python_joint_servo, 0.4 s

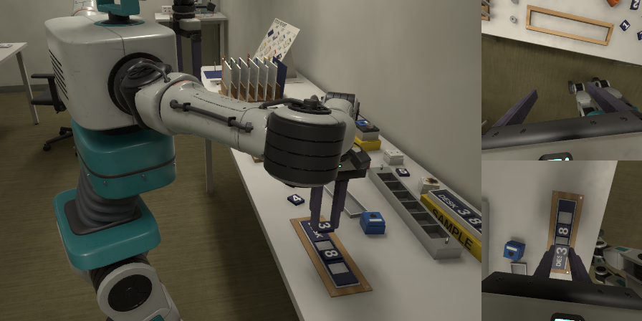R joints 109 80 -119 121 -92 79 -29, 358 -363 62, 0 0 -100, -94 34 0, 35. L joints -16 125 33 124 -55 81 -134, 337 283 245, 0 0 -100, 0 -100 0, 128. Torso joints 388. Base. Camera -151 -855 568, 46 76 -46, 86 -51 0
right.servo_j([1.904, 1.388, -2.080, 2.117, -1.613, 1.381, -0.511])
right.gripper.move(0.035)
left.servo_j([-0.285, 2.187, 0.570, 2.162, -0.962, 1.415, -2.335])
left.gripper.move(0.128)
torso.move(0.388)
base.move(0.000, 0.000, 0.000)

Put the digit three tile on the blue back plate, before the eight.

right.servo_j([1.844, 1.396, -2.105, 2.093, -1.666, 1.317, -0.537])
right.gripper.move(0.025)
left.servo_j([-0.285, 2.188, 0.570, 2.162, -0.962, 1.414, -2.333])
